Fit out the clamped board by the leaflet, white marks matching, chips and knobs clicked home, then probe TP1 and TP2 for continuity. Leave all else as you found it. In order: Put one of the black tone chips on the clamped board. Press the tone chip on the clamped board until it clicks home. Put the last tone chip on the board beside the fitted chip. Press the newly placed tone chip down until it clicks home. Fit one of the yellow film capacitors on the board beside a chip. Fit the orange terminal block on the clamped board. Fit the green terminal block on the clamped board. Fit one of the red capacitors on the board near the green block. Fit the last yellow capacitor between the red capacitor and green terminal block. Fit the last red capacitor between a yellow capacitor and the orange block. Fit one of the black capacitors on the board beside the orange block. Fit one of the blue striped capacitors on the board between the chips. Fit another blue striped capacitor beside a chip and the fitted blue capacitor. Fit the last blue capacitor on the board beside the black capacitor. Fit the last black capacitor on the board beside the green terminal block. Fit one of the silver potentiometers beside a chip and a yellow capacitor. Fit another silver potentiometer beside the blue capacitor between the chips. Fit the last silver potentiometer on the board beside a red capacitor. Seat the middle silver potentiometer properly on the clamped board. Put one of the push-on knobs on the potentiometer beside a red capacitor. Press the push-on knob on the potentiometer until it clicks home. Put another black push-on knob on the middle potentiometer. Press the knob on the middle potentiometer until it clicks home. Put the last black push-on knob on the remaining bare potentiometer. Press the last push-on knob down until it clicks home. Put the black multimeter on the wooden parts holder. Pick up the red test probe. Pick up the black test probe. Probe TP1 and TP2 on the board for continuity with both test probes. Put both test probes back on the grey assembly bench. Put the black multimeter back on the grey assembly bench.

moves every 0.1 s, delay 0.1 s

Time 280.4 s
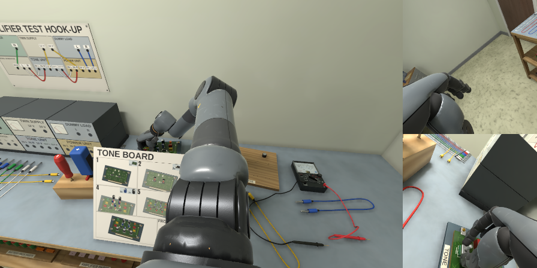C536 R434642411495600499404495528003t516533624i525559625m506545564r486543557e511546354 L371554181499600500599501489096t517513622i529394623m506393625r482393621e443554116 E417535

Rt500499500i500501500
Rt500498500i500501500
Rt500498500i500502500
Rt500497500i500502500
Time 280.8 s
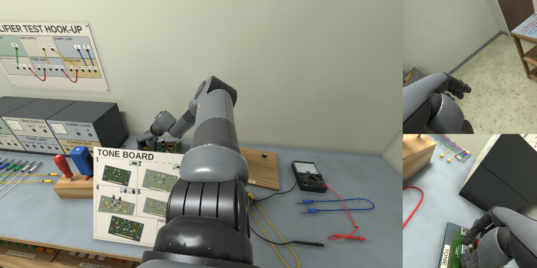C536 R434642411495600499404496528004t516532623i525561625m506545564r486543557e511546354 L371554181499600500599501489096t517513622i529394623m506393625r482393621e443554116 E417535

Rt500493500i500505500m500500502r500499502
Rt501492500m500499505r500499505
Rt501492501m500498507r500499505
Rt501493501i500501500m500499507r500499505
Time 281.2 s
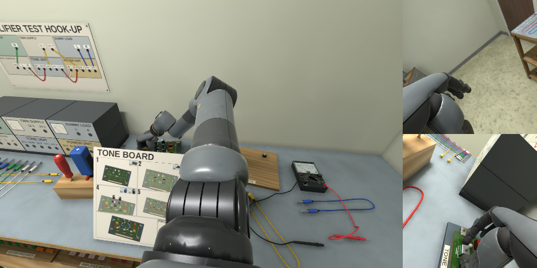C536 R434642411495600499404495528009t516530623i525565625m506545566r487542558e511547354 L371554181499600500599501489096t517513622i529394623m506393625r482393621e443554116 E417535

R501503499t501493501m500500506r500499505
Rr500499505
R501502499t501493502
R501499499m500500501
